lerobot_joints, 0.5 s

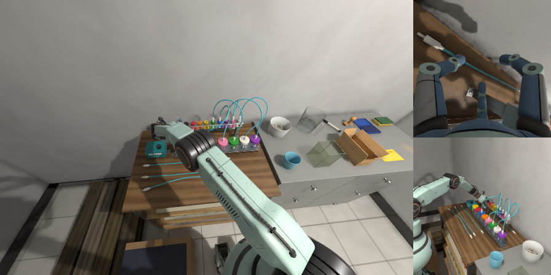R joints -34 72 48 -67 46 161, 718 313 870, 69 -28 -67, -2 -93 37, 71, tips 0 -43 147, 38 22 146, -37 21 146. Torso joints 304. Base. Head -6 50. Camera 47 202 1552, 64 -7 -77, -11 -99 0
{"j1.pos": -34.1, "j2.pos": 71.6, "j3.pos": 48.2, "j4.pos": -66.8, "j5.pos": 45.6, "j6.pos": 161.4, "grip.pos": 50, "thumb_x.pos": 0.0, "thumb_y.pos": -43.3, "thumb_z.pos": 146.8, "index_x.pos": 37.8, "index_y.pos": 21.9, "index_z.pos": 146.4, "middle_x.pos": -37.2, "middle_y.pos": 21.5, "middle_z.pos": 146.3, "t1.pos": 303.5, "forward.pos": 0.0, "left.pos": 0.0, "turn_left.pos": 0.0, "pan.pos": -6.0, "tilt.pos": 50.0}

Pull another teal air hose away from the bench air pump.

{"j1.pos": -34.1, "j2.pos": 75.9, "j3.pos": 43.3, "j4.pos": -70.3, "j5.pos": 47.4, "j6.pos": 164.1, "grip.pos": 50, "thumb_x.pos": 0.0, "thumb_y.pos": -43.0, "thumb_z.pos": 146.7, "index_x.pos": 37.2, "index_y.pos": 21.8, "index_z.pos": 146.2, "middle_x.pos": -37.1, "middle_y.pos": 21.4, "middle_z.pos": 146.3, "t1.pos": 303.5, "forward.pos": -0.1, "left.pos": 0.0, "turn_left.pos": 0.0, "pan.pos": -6.1, "tilt.pos": 49.9}
